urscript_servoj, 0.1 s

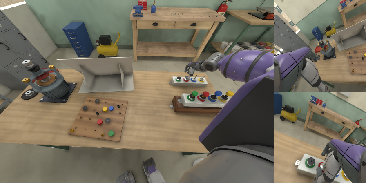R joints 11 85 -12 90 57 -33 59, 454 -549 105, 9 13 -99, 82 -58 0, 26, tips 16 18 107, 16 76 107, 6 43 74, -10 40 66. L joints 81 116 -30 127 106 -69 23, 339 382 429, 0 0 -100, -100 0 0, 96, tips 15 12 123, 21 -106 124, 4 -106 125, -12 -107 122. Torso joints 449. Base. Head -24 53. Camera 146 -30 565, 55 -25 -80, -41 -91 0
servoj([0.1965, 1.4894, -0.2086, 1.5738, 0.9989, -0.5760, 1.0229]) # right
rq_move(185) # right
set_thumb([0.016, 0.018, 0.107]) # right
set_index([0.016, 0.076, 0.107]) # right
set_middle([0.006, 0.043, 0.074]) # right
set_ring([-0.010, 0.040, 0.066]) # right
servoj([1.4073, 2.0331, -0.5267, 2.2239, 1.8459, -1.2004, 0.4041]) # left
rq_move(0) # left
set_thumb([0.015, 0.012, 0.123]) # left
set_index([0.021, -0.106, 0.124]) # left
set_middle([0.004, -0.106, 0.125]) # left
set_ring([-0.012, -0.107, 0.122]) # left
set_torso([0.449])
set_base([0.000, 0.000, 0.0000])
set_head([-0.4204, 0.9261])

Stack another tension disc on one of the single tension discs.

servoj([0.3265, 1.3775, -0.2359, 1.6761, 0.8881, -0.7155, 1.0024]) # right
set_index([0.016, 0.075, 0.108]) # right
set_middle([0.006, 0.043, 0.073]) # right
set_ring([-0.010, 0.040, 0.065]) # right
servoj([1.4071, 2.0327, -0.5302, 2.2246, 1.8443, -1.1980, 0.4044]) # left
set_base([0.000, 0.000, -0.0001])
set_head([-0.4229, 0.9264])
